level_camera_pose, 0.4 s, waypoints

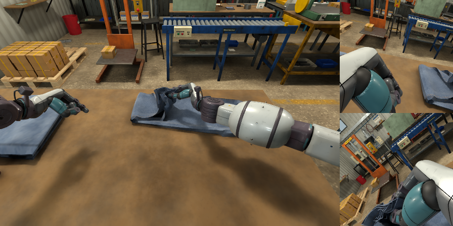R 14 480 667, -86 34 38, 40 0 92, 5, tips 17 39 153, 31 62 155, 8 67 157. L -340 431 476, 65 73 20, 30 0 -95, 0, tips 30 -55 100, 26 -60 154, 9 -54 93. Base. Head 0 43. Camera 592, 0 68 73, 100 0 0
R504620417414534538540500592005t500500500i500500500m500500500 L415608369565573520530500405000t500500500i500500500m500500500 B500500500 E500500

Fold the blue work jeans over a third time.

R505622418426537556560499580000t509537484i497474487m499482491 L415608369566573519529499404000m500499500
